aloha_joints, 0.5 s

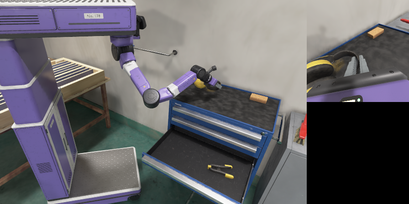R joints -110 -54 112 103 55 -60 1, 966 -149 398, 78 24 -57, 31 -95 1, 13. Torso joints 485. Camera 269 -1270 1015, 17 84 -52, 98 -19 1
[-1.926, -0.934, 1.947, 1.803, 0.951, -1.051, 0.010, 0.12, 0.485]

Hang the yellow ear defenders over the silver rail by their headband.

[-1.958, -0.998, 1.989, 1.804, 0.990, -1.088, 0.052, 0.00, 0.486]
